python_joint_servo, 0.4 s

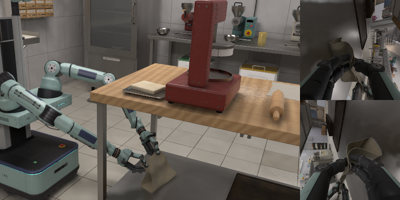R joints 13 99 32 55 -10 -21 133, 891 31 356, 79 40 -47, -42 -21 -88, 0, tips 0 -12 178, 15 8 178, -15 6 179. L joints 22 85 6 58 100 32 11, 890 224 355, 79 -40 -47, 42 -21 88, 0, tips 0 12 178, 15 -8 179, -15 -7 178. Torso joints 201. Camera 1608 -1515 1384, -39 86 -33, 90 43 5
right.servo_j([0.230, 1.723, 0.564, 0.958, -0.179, -0.374, 2.329])
right.gripper.move(0.000)
right.move_thumb(0.000, -0.012, 0.178)
right.move_index(0.015, 0.008, 0.178)
right.move_middle(-0.015, 0.006, 0.179)
left.servo_j([0.387, 1.492, 0.099, 1.005, 1.750, 0.550, 0.197])
left.gripper.move(0.000)
left.move_thumb(0.000, 0.012, 0.178)
left.move_index(0.015, -0.008, 0.179)
left.move_middle(-0.015, -0.007, 0.178)
torso.move(0.201)

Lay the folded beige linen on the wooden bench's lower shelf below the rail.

right.servo_j([0.246, 1.747, 0.515, 1.024, -0.104, -0.433, 2.300])
right.move_thumb(0.000, 0.013, 0.165)
right.move_index(0.015, -0.009, 0.170)
right.move_middle(-0.015, -0.012, 0.170)
left.servo_j([0.414, 1.515, 0.087, 1.079, 1.853, 0.552, 0.052])
left.move_thumb(0.000, -0.014, 0.165)
left.move_index(0.015, 0.011, 0.170)
left.move_middle(-0.015, 0.009, 0.170)
